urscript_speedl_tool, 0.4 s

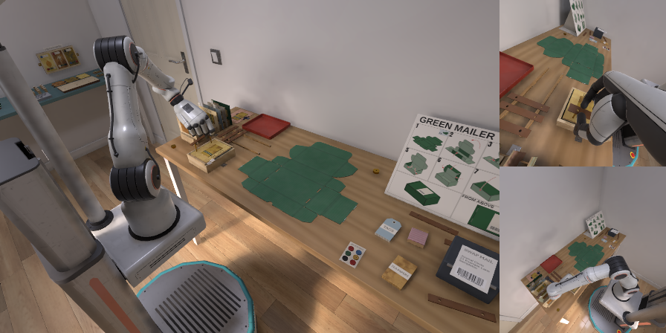R -265 645 1125, 18 97 18, 68 1 -74, 4, tips 24 47 155, 26 81 157, 9 64 89, -14 61 80, -31 59 72. Base. Camera 749, -6 60 80, 99 10 0

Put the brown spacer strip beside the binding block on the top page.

speedl(in_tool([-0.001, -0.001, 0.007, -0.16, 0.16, -0.09]), a=5)
rq_move(254)
set_thumb([0.000, 0.000, 0.000])
set_index([0.000, 0.000, 0.000])
set_middle([0.000, 0.000, 0.000])
set_ring([0.000, 0.000, 0.000])
set_little([0.000, 0.000, 0.000])
set_base([0.000, 0.000, 0.000])
